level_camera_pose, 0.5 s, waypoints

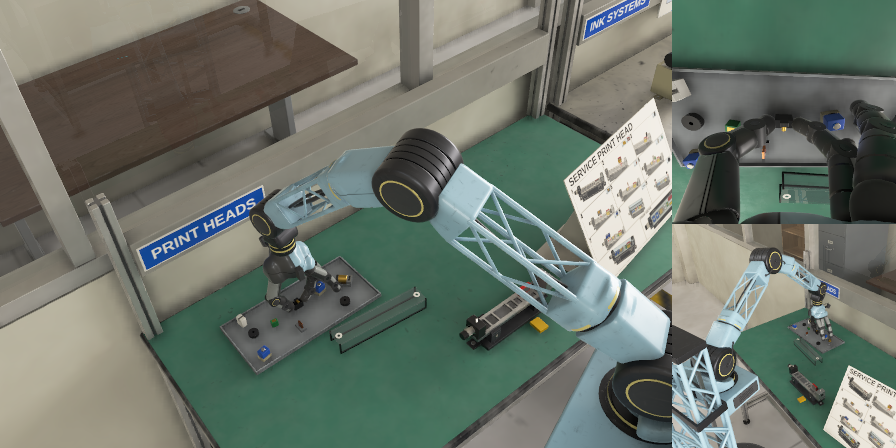R -200 1246 1082, 5 100 -1, 81 -3 58, 21, tips 0 -23 176, 30 95 176, 0 21 178, -30 96 176. Base. Camera 1279, -6 68 73, 100 8 0
R450812520505600499581497558021t500500500i500500500m500500500r500500500 B500500500

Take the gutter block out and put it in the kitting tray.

R450812520504600499581497558036t500493500i500516491m500507500r500518489
